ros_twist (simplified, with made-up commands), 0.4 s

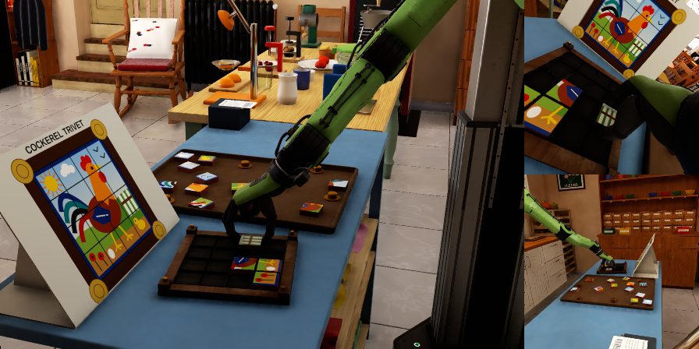R 383 -642 33, 2 -2 -100, -5 -100 2, 47, tips 15 14 125, 24 76 126, 6 77 125, -10 42 56. Base. Camera 1472 -526 605, -93 -8 -37, -9 100 1

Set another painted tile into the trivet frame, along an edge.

twist: {linear: {x: -0.066, y: -0.046, z: 0.082}, angular: {x: -0.28, y: 0.01, z: 0.06}}
gripper: {position: 0.056}
thumb: {thumb_x: 0.000, thumb_y: -0.004, thumb_z: 0.000}
index: {index_x: -0.002, index_y: 0.013, index_z: 0.000}
middle: {middle_x: 0.000, middle_y: 0.009, middle_z: 0.000}
ring: {ring_x: 0.000, ring_y: -0.004, ring_z: 0.023}
cmd_vel: {linear: {x: 0.000, y: 0.000}, angular: {z: 0.000}}
